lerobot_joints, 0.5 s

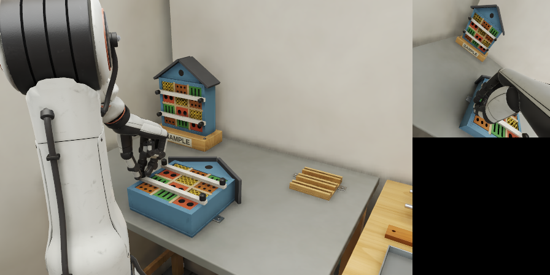R joints -60 -2 120 -55 51 62, 387 403 921, 0 1 -100, 98 20 0, 4, tips 21 51 177, 35 75 179, 9 78 177, -15 61 80, -31 59 72. Torso joints 393. Base. Camera -73 -354 1384, 63 67 -39, 73 -69 -2
{"j1.pos": -60.5, "j2.pos": -2.4, "j3.pos": 120.2, "j4.pos": -54.6, "j5.pos": 50.7, "j6.pos": 61.8, "grip.pos": 3, "thumb_x.pos": 21.0, "thumb_y.pos": 51.3, "thumb_z.pos": 176.9, "index_x.pos": 34.6, "index_y.pos": 75.4, "index_z.pos": 178.6, "middle_x.pos": 8.5, "middle_y.pos": 77.8, "middle_z.pos": 177.0, "ring_x.pos": -14.8, "ring_y.pos": 61.5, "ring_z.pos": 79.5, "little_x.pos": -31.3, "little_y.pos": 59.1, "little_z.pos": 72.2, "t1.pos": 392.6, "forward.pos": 0.0, "left.pos": 0.0, "turn_left.pos": 0.0}

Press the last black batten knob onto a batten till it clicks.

{"j1.pos": -60.4, "j2.pos": -1.3, "j3.pos": 121.4, "j4.pos": -55.5, "j5.pos": 48.9, "j6.pos": 64.2, "grip.pos": 0, "thumb_x.pos": 24.0, "thumb_y.pos": 78.7, "thumb_z.pos": 167.6, "index_x.pos": 30.7, "index_y.pos": 60.7, "index_z.pos": 172.7, "middle_x.pos": 7.9, "middle_y.pos": 68.1, "middle_z.pos": 172.1, "ring_x.pos": -15.0, "ring_y.pos": 61.7, "ring_z.pos": 79.0, "little_x.pos": -30.7, "little_y.pos": 59.0, "little_z.pos": 72.8, "t1.pos": 391.8, "forward.pos": 0.1, "left.pos": 0.0, "turn_left.pos": 0.0}
